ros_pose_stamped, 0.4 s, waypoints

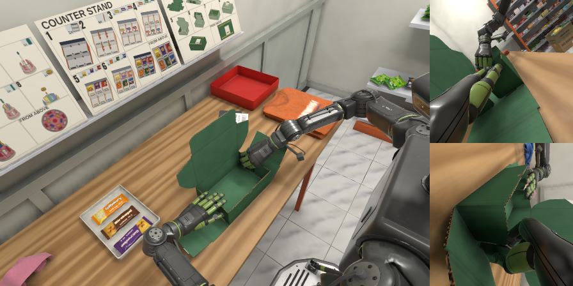R 513 -114 43, 62 -3 -78, 2 100 -1, 0, tips 16 41 124, 21 53 125, 5 53 125, -12 53 121, -27 52 109. L 487 170 6, -4 -50 -86, 12 86 -50, 29, tips 56 -104 74, 27 -143 97, 4 -153 102, -17 -142 102, -40 -124 84. Base. Camera 154 459 816, 49 -53 -70, -77 -64 -6
right_pose: {position: {x: 0.5126, y: -0.1139, z: 0.0427}, orientation: {x: 0.009, y: 0.944, z: -0.011, w: 0.331}}
right_gripper: {position: 0.0000}
right_thumb: {thumb_x: 0.0161, thumb_y: 0.0407, thumb_z: 0.1239}
right_index: {index_x: 0.0208, index_y: 0.0531, index_z: 0.1254}
right_middle: {middle_x: 0.0046, middle_y: 0.0534, middle_z: 0.1251}
right_ring: {ring_x: -0.0121, ring_y: 0.0530, ring_z: 0.1212}
right_little: {little_x: -0.0269, little_y: 0.0516, little_z: 0.1093}
left_pose: {position: {x: 0.4870, y: 0.1698, z: 0.0060}, orientation: {x: -0.064, y: -0.963, z: 0.261, w: 0.005}}
left_gripper: {position: 0.0293}
left_thumb: {thumb_x: 0.0555, thumb_y: -0.1040, thumb_z: 0.0744}
left_index: {index_x: 0.0273, index_y: -0.1434, index_z: 0.0971}
left_middle: {middle_x: 0.0043, middle_y: -0.1533, middle_z: 0.1021}
left_ring: {ring_x: -0.0173, ring_y: -0.1418, ring_z: 0.1015}
left_little: {little_x: -0.0403, little_y: -0.1240, little_z: 0.0839}
base: {forward: 0.0000, left: 0.0000, turn_left: 0.000}

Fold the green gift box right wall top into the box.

right_pose: {position: {x: 0.5128, y: -0.1139, z: 0.0421}, orientation: {x: 0.009, y: 0.944, z: -0.011, w: 0.331}}
right_gripper: {position: 0.0001}
right_thumb: {thumb_x: 0.0161, thumb_y: 0.0472, thumb_z: 0.1214}
right_index: {index_x: 0.0203, index_y: 0.0487, index_z: 0.1239}
right_middle: {middle_x: 0.0046, middle_y: 0.0519, middle_z: 0.1246}
right_ring: {ring_x: -0.0120, ring_y: 0.0515, ring_z: 0.1209}
right_little: {little_x: -0.0264, little_y: 0.0504, little_z: 0.1087}
left_pose: {position: {x: 0.4861, y: 0.1716, z: -0.0076}, orientation: {x: -0.055, y: -0.969, z: 0.241, w: 0.018}}
left_gripper: {position: 0.0247}
left_thumb: {thumb_x: 0.0555, thumb_y: -0.1043, thumb_z: 0.0746}
left_index: {index_x: 0.0252, index_y: -0.1350, index_z: 0.1053}
left_middle: {middle_x: 0.0046, middle_y: -0.1537, middle_z: 0.1020}
left_ring: {ring_x: -0.0176, ring_y: -0.1450, ring_z: 0.0968}
left_little: {little_x: -0.0424, little_y: -0.1171, little_z: 0.0906}
